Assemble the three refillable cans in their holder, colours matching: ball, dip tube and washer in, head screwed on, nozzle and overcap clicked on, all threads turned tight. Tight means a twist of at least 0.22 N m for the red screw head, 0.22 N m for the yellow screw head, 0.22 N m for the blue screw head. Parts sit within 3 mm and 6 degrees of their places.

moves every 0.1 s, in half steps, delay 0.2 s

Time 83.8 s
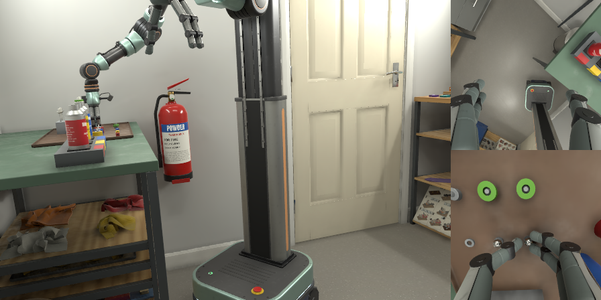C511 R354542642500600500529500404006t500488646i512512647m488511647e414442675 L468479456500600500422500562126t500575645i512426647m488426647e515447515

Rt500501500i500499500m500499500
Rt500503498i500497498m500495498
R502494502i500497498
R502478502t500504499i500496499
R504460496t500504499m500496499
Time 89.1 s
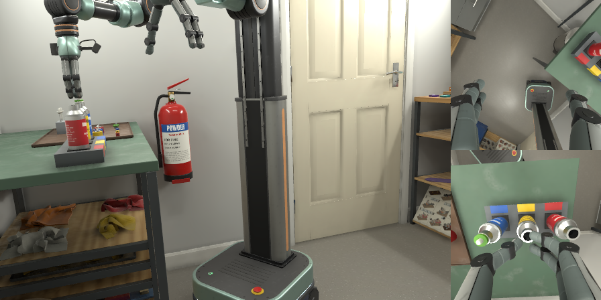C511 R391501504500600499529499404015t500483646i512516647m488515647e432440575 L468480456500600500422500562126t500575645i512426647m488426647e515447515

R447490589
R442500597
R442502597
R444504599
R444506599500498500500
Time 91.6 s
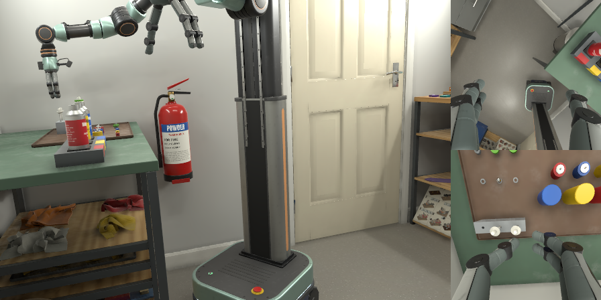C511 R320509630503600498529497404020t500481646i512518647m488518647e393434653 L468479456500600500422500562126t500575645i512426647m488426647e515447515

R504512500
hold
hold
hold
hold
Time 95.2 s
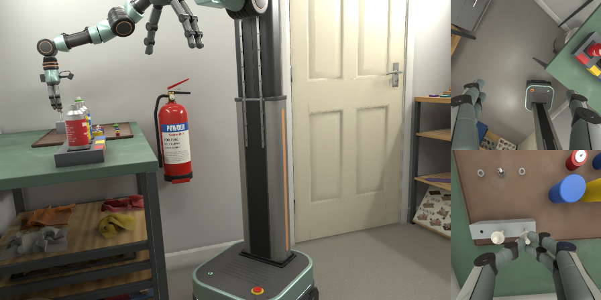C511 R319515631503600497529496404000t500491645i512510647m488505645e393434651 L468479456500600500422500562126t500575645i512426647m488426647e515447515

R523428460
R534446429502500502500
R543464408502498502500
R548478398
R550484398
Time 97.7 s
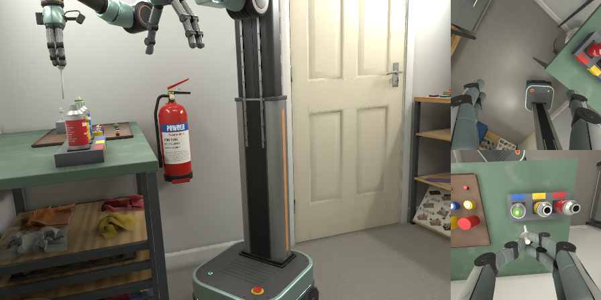C511 R382479513500600495529495404000t500491645i512510647m488505645e427440577 L468479456500600500422500562126t500575645i512426647m488426647e515447515

R534516471502500496500
R513518491
R502514502
hold
hold
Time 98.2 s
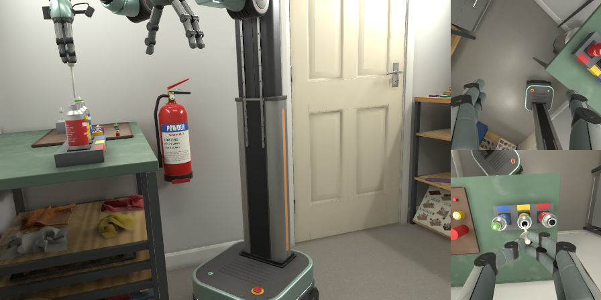C511 R391480502503600497529496404000t500491645i512510647m488505645e430436572 L468480456500600500422500562126t500575645i512426647m488426647e515447515

hold
R500498502
Rt500504499i500493497
hold
hold
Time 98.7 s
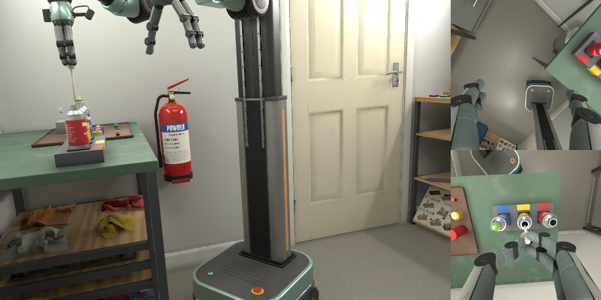C511 R391481502503600497529496404000t500491645i512510647m488505645e430436572 L468480456500600500422500562126t500575645i512426647m488426647e515447515

hold
R500496506
R501498508
R500498506
hold
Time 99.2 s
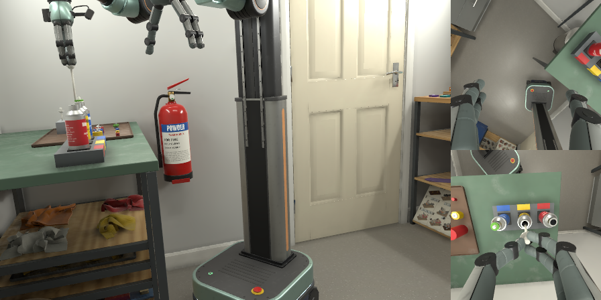C511 R391481503503600497529496404000t500491646i512510647m488505645e430436572 L468479456500600500422500562126t500575645i512426647m488426647e515447515

hold
R500504502
R502514502500500498500
R502530502
R500544504
R500562504
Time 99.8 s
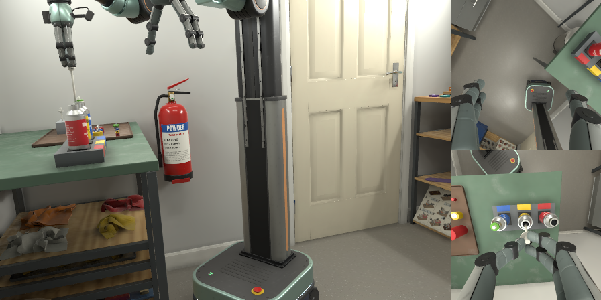C511 R391484503504600497529496404000t500491646i512510647m488505645e430437573 L468479456500600500422500562126t500575645i512426647m488426647e515447515

R502574504
R502570504
R502556504
R500538502
R500524504
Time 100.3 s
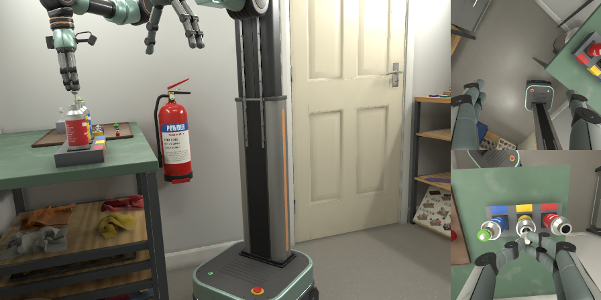C511 R391501503504600497529496404000t500491646i512510647m488505645e429437574 L468479456500600500422500562126t500575645i512426647m488426647e515447515

R500508504
R502500504
hold
hold
hold
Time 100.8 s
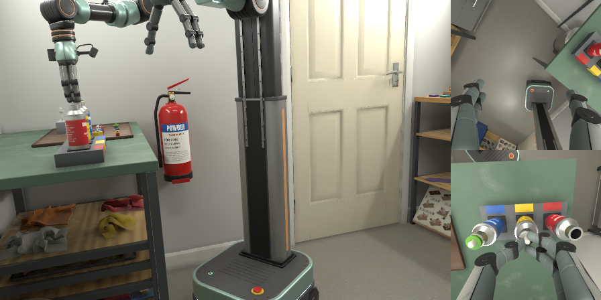C511 R391506503504600497529496404000t500491646i512510647m488505645e428437574 L468479456500600500422500562126t500575645i512426647m488426647e515447515

Rt500503498i500495498
R502494504t500501499i500498499
Rt500499500i500501500m500501500
R502492504t500498500i500502500m500503500
R502478504t500497500i500503500m500504500
R501464508t500496500i500504500m500505500
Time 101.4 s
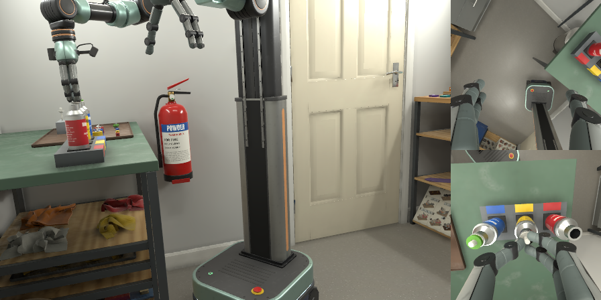C511 R391506503504600497529496404001t500490645i512511647m488505645e429437574 L468479456500600500422500562126t500575645i512426647m488426647e515447515

R494458529500506500500t500488500i500511500m500513501
R488460555502514500500t500485500i500513500m500517502
R483476586502518502500
R481494606500518502500m500509501
R481508614500516502500
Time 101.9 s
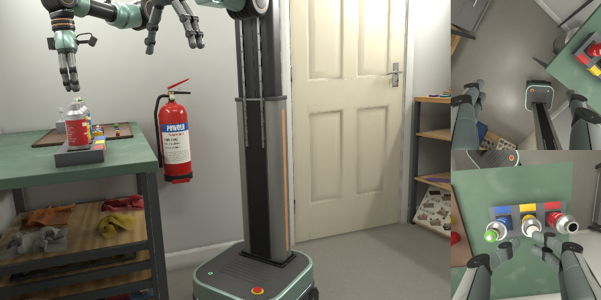C511 R388496513503600497521496402030t500475646i512524647m488522646e431447581 L468480456500600500422500562126t500575645i512426647m488426647e515447515

R481514614502516502500
R483522610502516502500
R485526610500514502500
R485528610500514500500
R487528607502512500500
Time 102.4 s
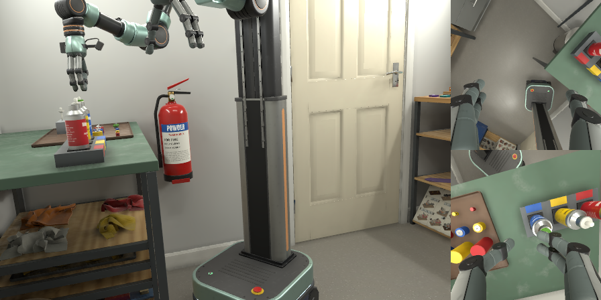C511 R384500541501600497507497400036t500473645i512526647m488525647e432462607 L468479456500600500422500562126t500575645i512426647m488426647e515447515

R487528611502512500500
R489528611502512500500
R489526609502512500500
R489526609502512500500
R489528611502514500500
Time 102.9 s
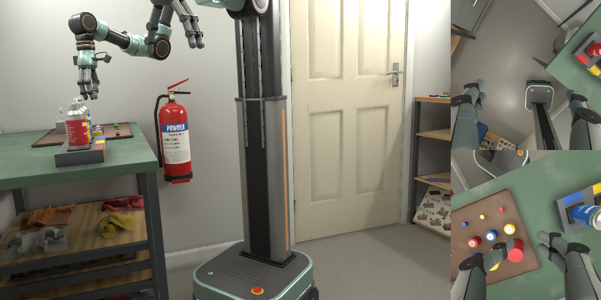C511 R380509573500600498495498400036t500473645i512526647m488526647e427464638 L468479456500600500422500562126t500575645i512426647m488426647e515447515

R489526607502512500500
R489524607502512500500
R491526609502512500500
R491526609502512500500
R491526611502512500500
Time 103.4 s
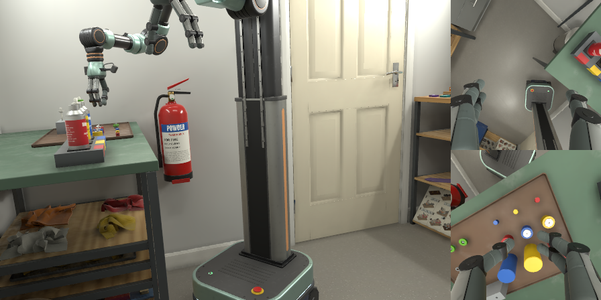C511 R377516600500600499484499401036t500473645i512526647m488526647e419449670 L468479456500600500422500562126t500575645i512426647m488426647e515447515

R491524609502512500500
R491526607502514500500
R491528607502514500500
R491532607502514500500
R493542589498516502500
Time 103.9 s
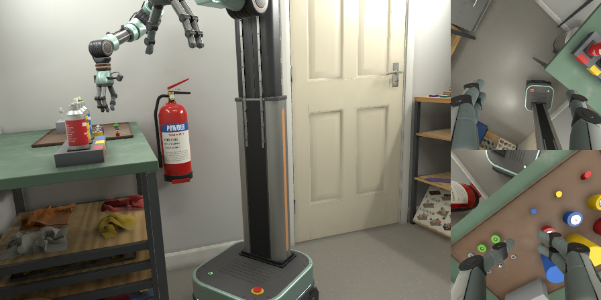C511 R375524630501600501472501404036t500473645i512526647m488526647e410423688 L468479456500600500422500562126t500575645i512426647m488426647e515447515

R498550570496516502500
R503542538496510502500
R503530514
R504512498
R504502498502500500500
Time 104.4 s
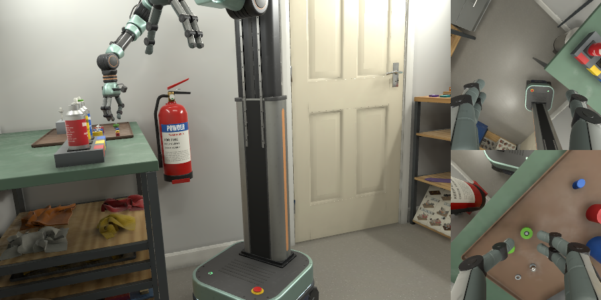C511 R373536648500600499461499408036t500473645i512526647m488526647e414424691 L468479456500600500422500562126t500575645i512426647m488426647e515447515

hold
hold
R502498502
hold
R504504502
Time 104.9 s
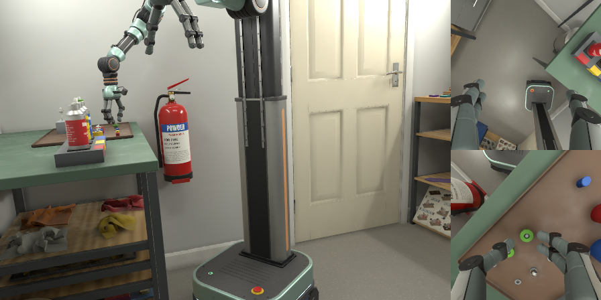C511 R373537647500600500461500408036t500473645i512526647m488526647e415425690 L468479456500600500422500562126t500575645i512426647m488426647e515447515

R504516500
R504522500
R504522500
R504514500
R502506500
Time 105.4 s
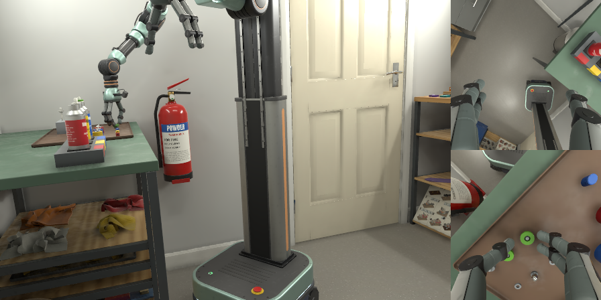C511 R373541647500600500461500408036t500473645i512526647m488526647e419432689 L468479456500600500422500562126t500575645i512426647m488426647e515447515

hold
hold
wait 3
R504496498
hold
R504498500
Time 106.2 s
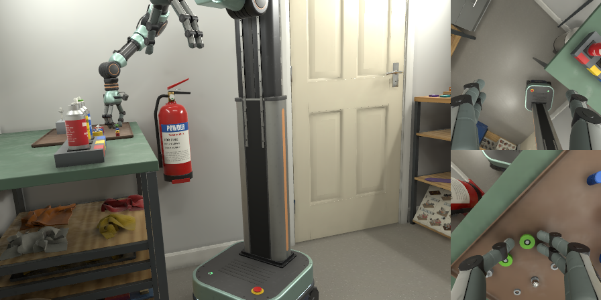C511 R373542647500600500461500408036t500473645i512526647m488526647e419433688 L468479456500600500422500562126t500575645i512426647m488426647e515447515

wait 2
Rt500504500i500495500m500496500
Rt500505500i500494500m500495500
Rt500505500i500494500m500495500
Rt500505500i500494500m500495500
Rt500505500i500494500m500495500
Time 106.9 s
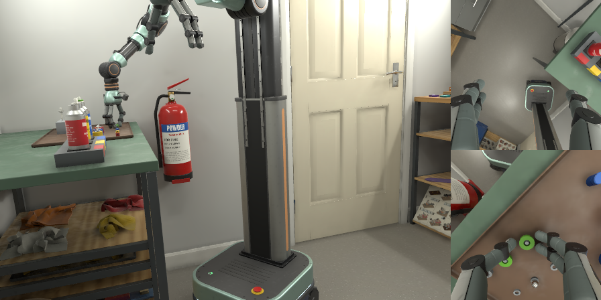C511 R374542647500600500461500408027t500477645i512521647m488522647e419433688 L468479456500600500422500562126t500575645i512426647m488426647e515447515

Rt500505500i500494500m500495500
Rt500505500i500494500m500495500
Rt500499500i500499499m500495500
Rt500502499i500497498m500499499
Rt500506498i500495498m500498499
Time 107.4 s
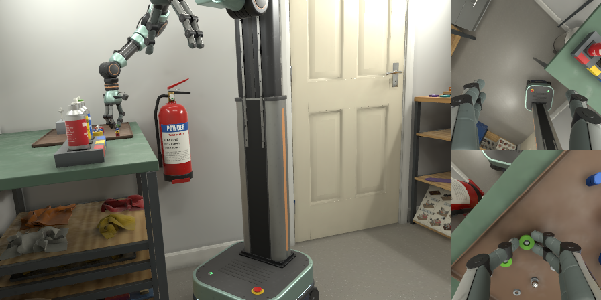C511 R374542647500600500461500408018t500481646i512516648m488516647e419433688 L468479456500600500422500562126t500575645i512426647m488426647e515447515

R502494500
R502476500i500496499
R502456496t500505498
R504444474502494500500
R508440447504486498500i500495499m500497499
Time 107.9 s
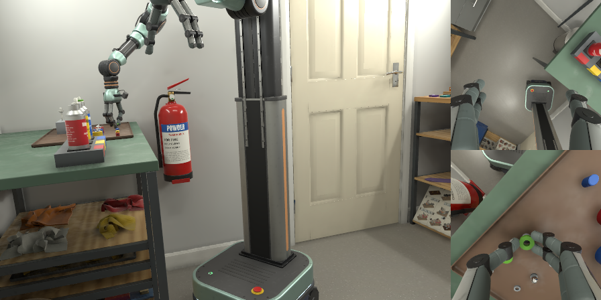C511 R373538647500600500461500408017t500482646i512516647m488516647e416427690 L468479456500600500422500562126t500575645i512426647m488426647e515447515

R510444423502484498500
R510454407500486500500
R512464401498488500500
R514468401498488500500
R516468400498488500500
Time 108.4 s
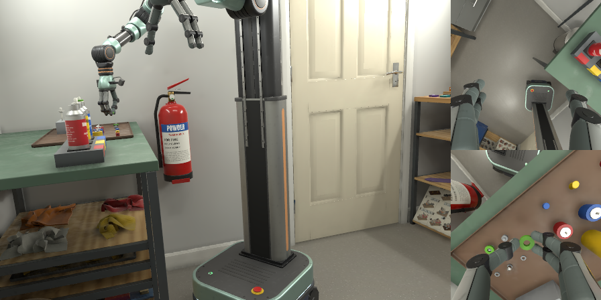C511 R375525626501600501472501404017t500482645i512516647m488516647e414431685 L468479456500600500422500562126t500575645i512426647m488426647e515447515

R514468399498488500500
R514470399498488500500
R514470399498488500500
R514470399498490500500
R514468399498490500500
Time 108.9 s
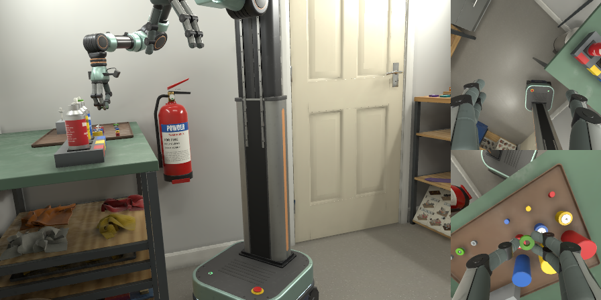C511 R378516595501600499485499401017t500482645i512516647m488516647e421453665 L468479456500600500422500562126t500575645i512426647m488426647e515447515

R514470403500490502500
R514470401500488502500
R514468399498488500500
R514468401498488500500
R514470403500490500500
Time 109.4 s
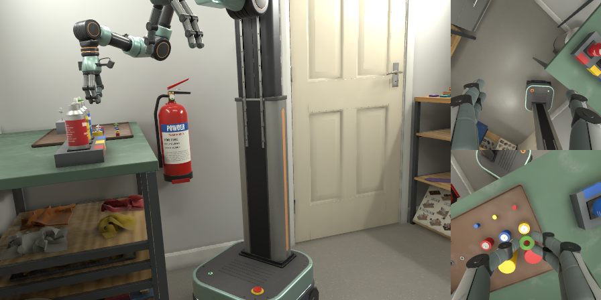C511 R381508568500600498495498400017t500482645i512516647m488516647e428465634 L468479456500600500422500562126t500575645i512426647m488426647e515447515

R514468401498488500500
R514468403498488500500
R516470402500488500500
R516470402500488500500
R518472400500486500500
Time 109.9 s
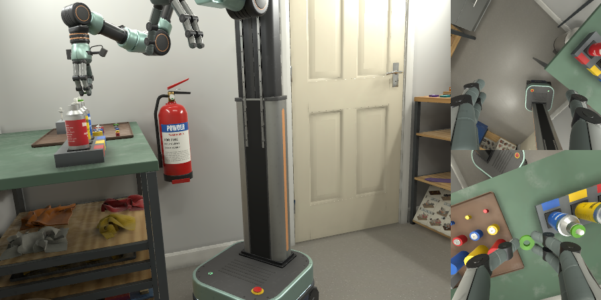C511 R384501543501600498505498400017t500482645i512516647m488516647e432461605 L468479456500600500422500562126t500575645i512426647m488426647e515447515

R520476398500486500500
R522480398500484498500
R524486402500484500500
R525496410500484502500i500494498m500496499
R522512428500484504500t500505498
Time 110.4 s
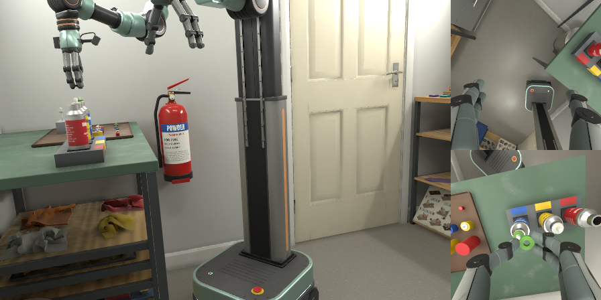C511 R389496515502600500519499402017t500482645i512516647m488516647e432447581 L468480456500600500422500562126t500575645i512426647m488426647e515447515

R518526450498484504500
R510526477498490502500
R502518496i500494498
R500510504
R500502506
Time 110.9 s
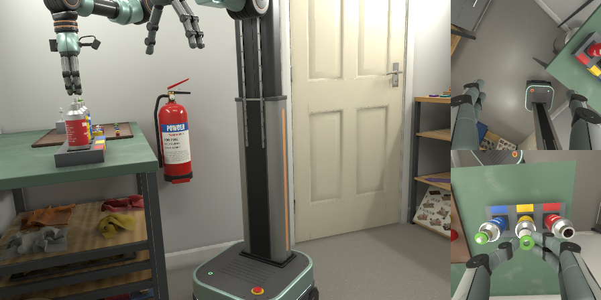C511 R392501502500600500529500404017t500482645i512516647m488516647e431437572 L468480456500600500422500562126t500575645i512426647m488426647e515447515

hold
hold
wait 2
R500498506
hold
R500498506
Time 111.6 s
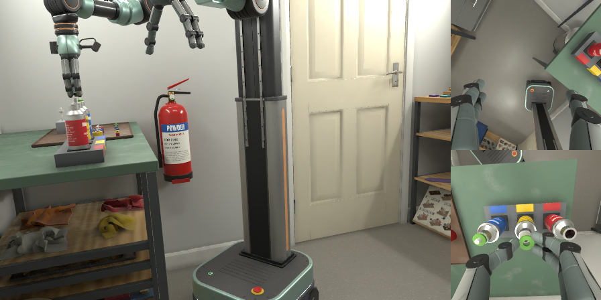C511 R392502502500600500529500404017t500482645i512516647m488516647e431437573 L468480456500600500422500562126t500575645i512426647m488426647e515447515

hold
hold
hold
R500500504
R500502504
R500504504
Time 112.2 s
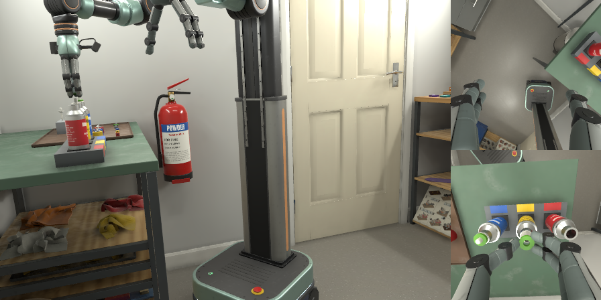C511 R392502503500600500529500404017t500482645i512516647m488516647e431438573 L468479456500600500422500562126t500575645i512426647m488426647e515447515

R502504504
R502502504
hold
hold
R502498502498500498500
